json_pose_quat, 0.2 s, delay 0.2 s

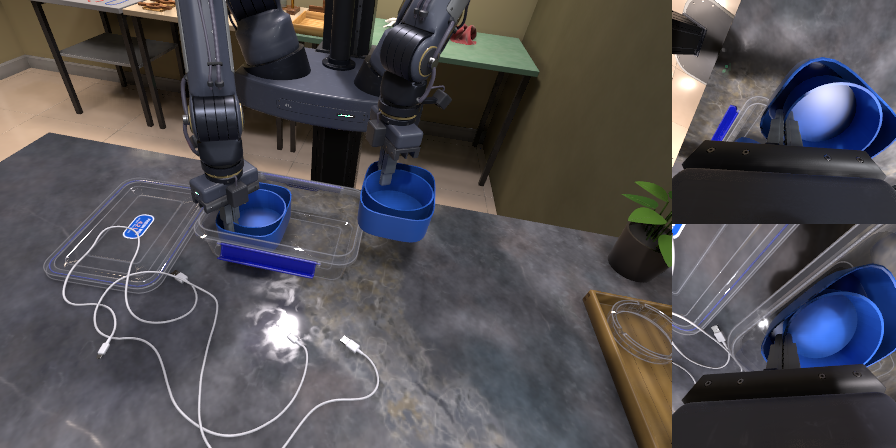R 488 -101 60, 0 0 -100, -84 54 0, 1. L 387 172 164, 0 0 -100, 86 51 0, 2. Base. Camera 982 162 560, -74 -9 -67, -19 98 8
{"right": {"position": [0.488, -0.101, 0.060], "rotation": [0.001, -0.482, 0.876, -0.001], "gripper": 0.001}, "left": {"position": [0.387, 0.172, 0.164], "rotation": [0.001, 0.494, 0.869, 0.001], "gripper": 0.002}, "base": [0.000, 0.000, 0.000]}

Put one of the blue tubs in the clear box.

{"right": {"position": [0.488, -0.101, 0.042], "rotation": [0.002, -0.482, 0.876, 0.000], "gripper": 0.000}, "left": {"position": [0.387, 0.172, 0.165], "rotation": [0.002, 0.494, 0.869, 0.001], "gripper": 0.000}}
